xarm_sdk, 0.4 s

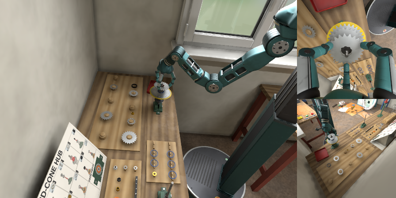R 550 69 207, -2 9 -100, -87 49 6, 81, tips 0 -48 152, 43 25 153, -42 24 153. Base. Camera 260 995 914, 28 -70 -66, -89 -45 11
arm.set_servo_cartesian([550.5, 68.6, 206.9, 176.5, 4.2, -119.4])
arm.set_gripper_position(464)
arm.move_thumb(0.0, -48.2, 152.1)
arm.move_index(42.8, 24.7, 152.6)
arm.move_middle(-41.9, 24.2, 152.7)
base.move(0.0, 0.0, 0.0)

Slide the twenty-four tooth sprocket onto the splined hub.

arm.set_servo_cartesian([550.2, 66.8, 200.7, 174.2, 6.8, -119.7])
arm.set_gripper_position(378)
arm.move_thumb(0.0, -34.0, 149.8)
arm.move_index(23.8, 12.7, 147.6)
arm.move_middle(-22.2, 13.4, 148.5)
